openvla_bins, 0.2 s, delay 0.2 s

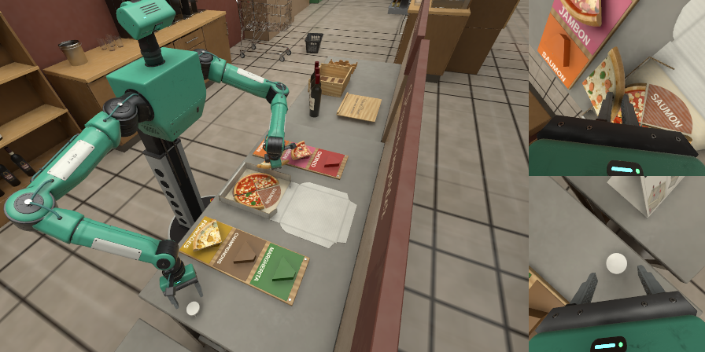R -265 429 889, 21 87 44, -90 35 -26, 76. L 47 -53 1279, 1 37 93, 18 91 -37, 16. Base. Camera 984, -5 -70 -71

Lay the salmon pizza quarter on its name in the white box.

128 128 128 128 128 128 175 131 149 109 120 89 88 32 128 128 128
